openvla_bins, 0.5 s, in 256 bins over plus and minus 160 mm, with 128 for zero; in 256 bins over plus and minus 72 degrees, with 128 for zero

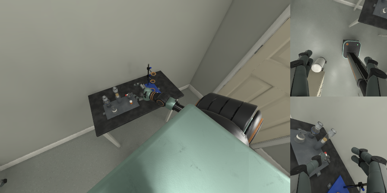R -70 -45 730, -77 -27 57, 17 -96 -21, 65, tips 0 -42 146, 12 40 147, -12 40 147. L -419 251 205, 0 60 80, 78 -50 38, 126, tips 0 75 145, 12 -74 147, -12 -74 147. Base. Camera 799, 0 -60 -80

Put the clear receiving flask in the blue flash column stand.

63 188 168 74 122 115 132 128 128 128 128 128 128 128 128 128 128 128 128 128 128 128 255 128 128 128 128 128 128 128 128 128 128 128 128
